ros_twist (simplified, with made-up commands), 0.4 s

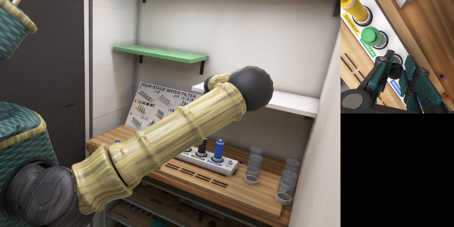R 857 -314 997, 17 12 -98, 59 -81 0, 23. Base. Camera -314 -626 1479, 87 36 -33, 41 -91 9

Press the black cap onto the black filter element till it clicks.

twist: {linear: {x: 0.000, y: 0.000, z: -0.019}, angular: {x: 0.00, y: 0.00, z: 0.00}}
gripper: {position: 0.013}
cmd_vel: {linear: {x: 0.000, y: 0.000}, angular: {z: 0.000}}
